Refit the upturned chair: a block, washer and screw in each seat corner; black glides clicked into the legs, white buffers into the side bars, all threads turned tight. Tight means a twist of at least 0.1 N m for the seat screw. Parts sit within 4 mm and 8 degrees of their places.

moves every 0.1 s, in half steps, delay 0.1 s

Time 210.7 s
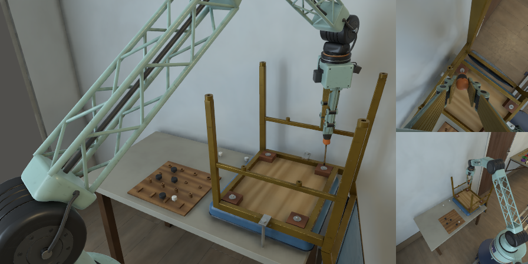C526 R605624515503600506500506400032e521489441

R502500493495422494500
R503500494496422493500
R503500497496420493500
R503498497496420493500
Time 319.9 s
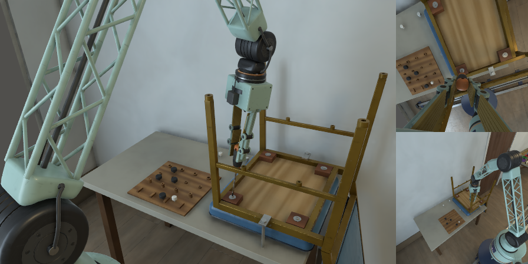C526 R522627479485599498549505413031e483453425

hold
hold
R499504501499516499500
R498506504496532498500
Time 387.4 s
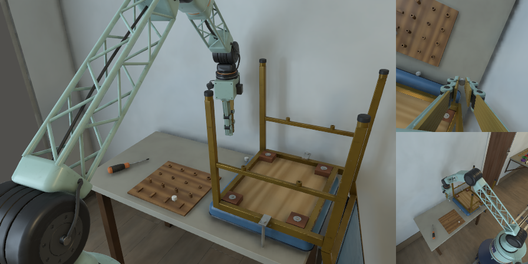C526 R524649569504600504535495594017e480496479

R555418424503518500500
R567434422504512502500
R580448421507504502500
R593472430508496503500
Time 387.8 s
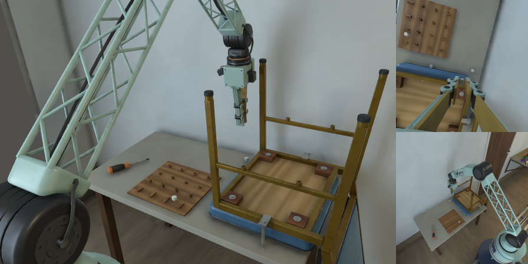C526 R536631553505600508547491588017e483480463

R603488443508492503500
R609490476498498504500
R604476510490506504500
R588470536484512501500
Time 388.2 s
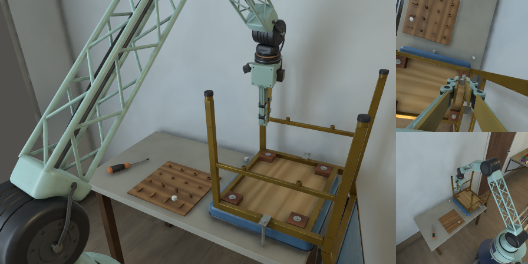C526 R558626542501599514545488588017e496478452

R569472545485514498500
R548476543487514498500
R531484531492510497500
R515492519497506497500
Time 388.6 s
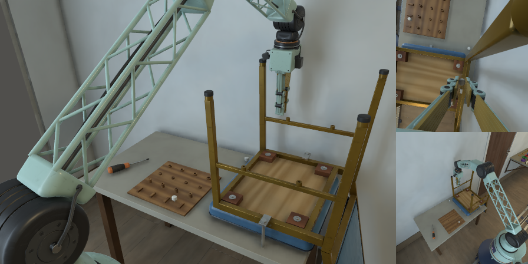C526 R573619549498600502553500585017e505494462

hold
hold
hold
hold
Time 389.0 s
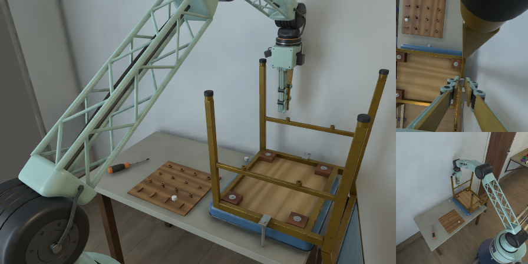C526 R575619552499600500555500583017e506497464

hold
R509502495
R517506489
R520508487
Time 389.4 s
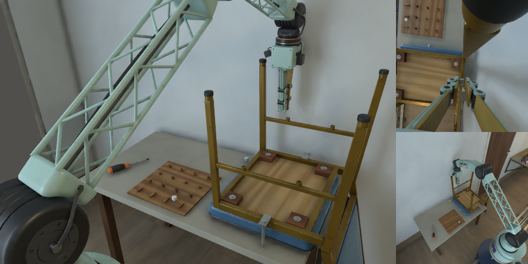C526 R576619551500600500555500583017e506497463

R519508488
R512508492
R506508497
R501508499
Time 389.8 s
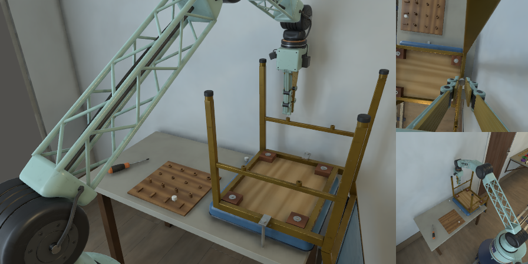C526 R580620549499600501555500583017e509498462

R500508500
R500508500
R500506500
R500506500
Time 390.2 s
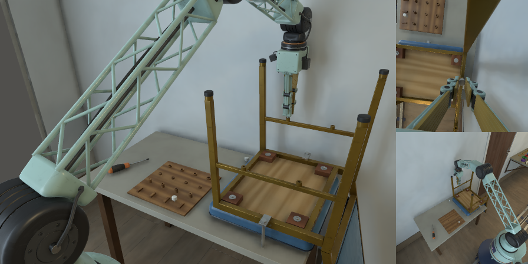C526 R580622549500600500555500583017e509499463

R500506500
hold
hold
hold
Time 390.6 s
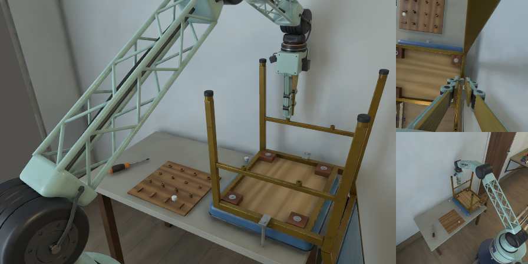C526 R580623549500600501555500583017e509499463

R500506500
R500512500
R500514500
R500512500
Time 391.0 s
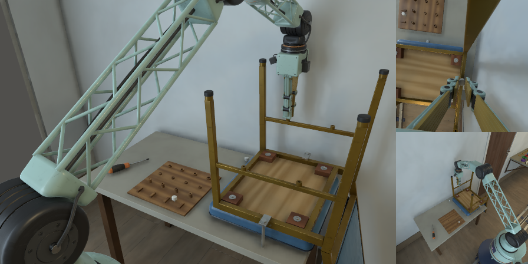C526 R580624549500600500555500583017e509500463

R500516500
R500520500
R500522500
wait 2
R500524500
R500526500
R500530500
R500532500
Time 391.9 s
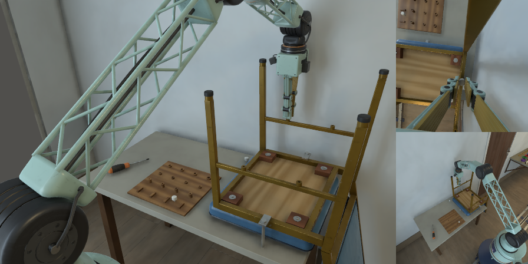C526 R580625549500600501555499583017e509500463

hold
hold
R500518500
R500506500
R500500500
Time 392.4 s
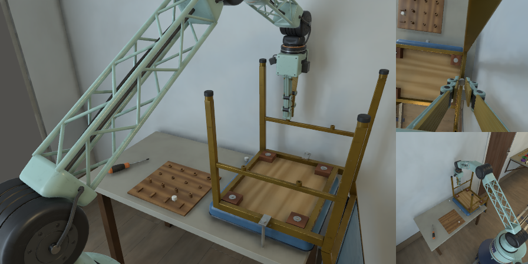C526 R580625549500600501555499583017e509500463

R500498500
hold
hold
R500498500500500500513
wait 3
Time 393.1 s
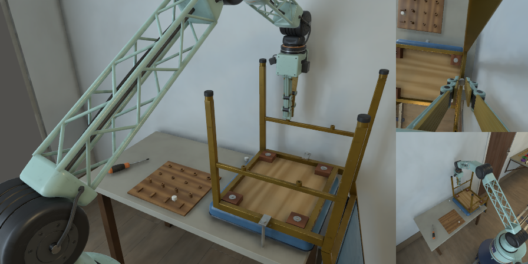C526 R580625549500600501555499583018e509499463

hold
hold
hold
hold
R500482500
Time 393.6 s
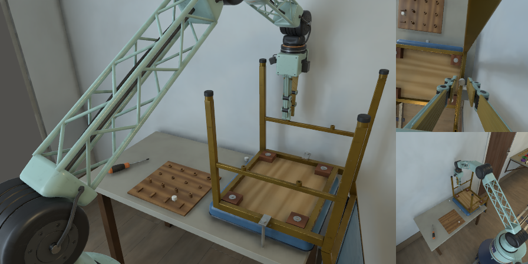C526 R580625549500600501555500583031e509499463

R497464497
R487460482504500499500
R473472468509500498500
R454494456512502495500
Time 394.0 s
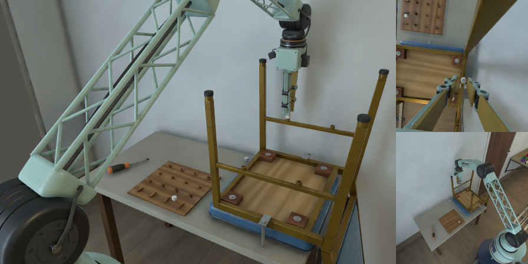C526 R578618546501600503555497583031e507495460

R436518461510502491500
R417544484503504486500
R403560510498508480500
R401572531492510477500
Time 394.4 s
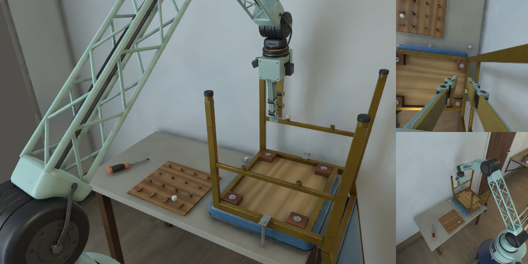C526 R563624540510599509557487581031e496478452

R404570540490510477500
R410576550491508478500
R418580556489504480500
R434590561488498484500
